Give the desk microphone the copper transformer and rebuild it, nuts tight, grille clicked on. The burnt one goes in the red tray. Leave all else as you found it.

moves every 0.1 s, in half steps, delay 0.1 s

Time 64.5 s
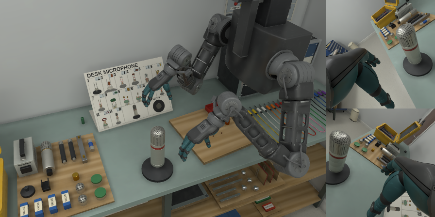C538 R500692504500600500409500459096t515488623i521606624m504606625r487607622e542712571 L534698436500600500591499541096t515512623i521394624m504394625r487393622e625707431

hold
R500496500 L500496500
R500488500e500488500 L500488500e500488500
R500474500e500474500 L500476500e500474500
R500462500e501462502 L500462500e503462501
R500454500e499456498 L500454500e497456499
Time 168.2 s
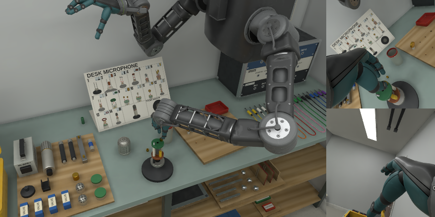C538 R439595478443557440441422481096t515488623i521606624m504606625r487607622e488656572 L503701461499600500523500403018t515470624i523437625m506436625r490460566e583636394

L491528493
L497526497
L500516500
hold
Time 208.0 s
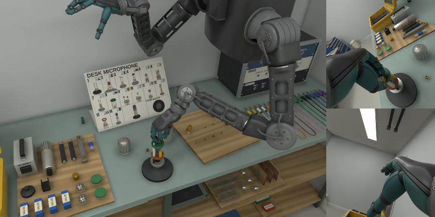C538 R439595478443557440441422481096t515488623i521606624m504606625r487607622e488656572 L503706460500600499591500541018t515470624i524437625m507437625r490460565e605669431

L497498499502616499500
L499500498502610499500
L499498496503604501500
L499500498502600499500
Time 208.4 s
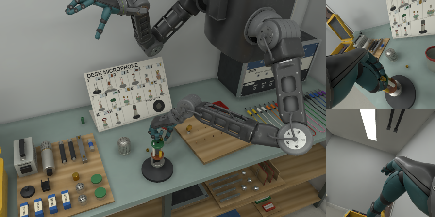C538 R439595478443557440441421481096t515488623i521606624m504606625r487607622e488656572 L503706460500600499590500457018t515469624i524437625m507437625r490460566e601649403

L497500499502598499500
L496498500502598499500
L497498499502602499500
L496498501502606499500
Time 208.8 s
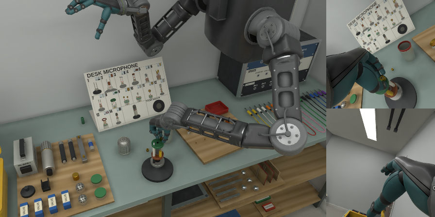C538 R439595478443557440441421481096t515488623i521606624m504606625r487607622e488656572 L502706459500600499550499414018t515469624i524437625m507437625r490460566e592643397

L496500501502610499500
L498498501502614499500
L498498501500616500500
L499498503499616498500
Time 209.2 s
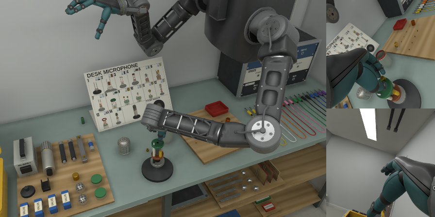C538 R439595478443557440441421481096t515488623i521606624m504606625r487607622e488656572 L502706460499600500467500406018t515469624i524437625m507437625r490460566e571644402

L499500503497616499500
L499500503497608499500
L500500500499580498500
L500502500499548498500
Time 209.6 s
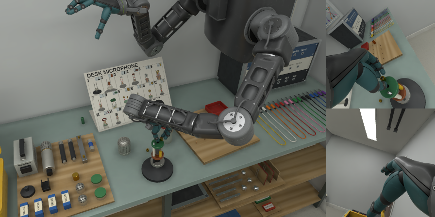C538 R438595478443557440441421481096t515488623i521606624m504606625r487607622e488656572 L502706460499600501413500450018t515469624i524437625m507437625r490460566e555642410

L500502500497522499500
hold
L500500500
hold
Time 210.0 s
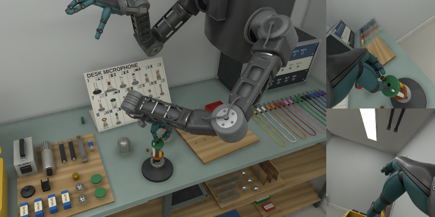C538 R439595478443557440441422481096t515488623i521606624m504606625r487607622e488656572 L502706460500600500409500459018t515469624i524437625m507437625r490460566e553642411

hold
hold
Lt500495500i500504500m500505500
hold
Lt500495500i500504500m500505500
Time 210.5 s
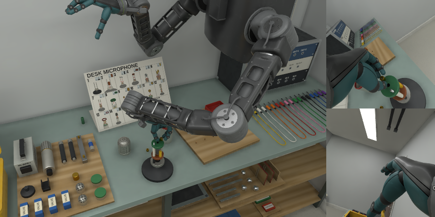C538 R439595478443557440441422481096t515488623i521606624m504606625r487607622e488656572 L502706460500600500409500459013t515467625i524439625m507439625r490460566e553642411

Lt500495500i500504500m500505500
Lt500500499i500504500m500505500
Li500505500m500501499
Lt500498499i500502500m500502499
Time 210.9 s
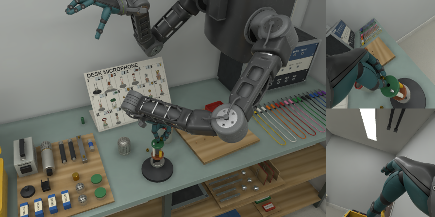C538 R439595478443557440441422481096t515488623i521606624m504606625r487607622e488656572 L502706460500600500409500459007t515465625i524443625m507444626r490460566e553642411

Lt501492498m499503498
Lt501488498i499502499m499505499r500500497
Lm499505498
L500500500500488500500t501491497i499503498r500500497
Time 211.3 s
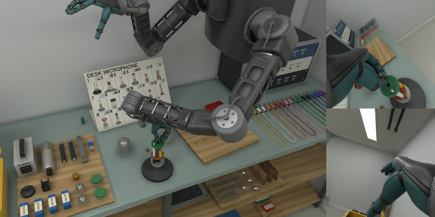C538 R438595478443557440441422481096t515488623i521606624m504606625r487607622e488656572 L502706460500600500409500459004t515464624i524443626m506445625r490460564e553642411

L500500500500450500500t500492497i499504498r500500497
L500500500502412499500m500503499e561508468
L502500499502394499500r500500497
L500500500502390499500t501491498r500499497
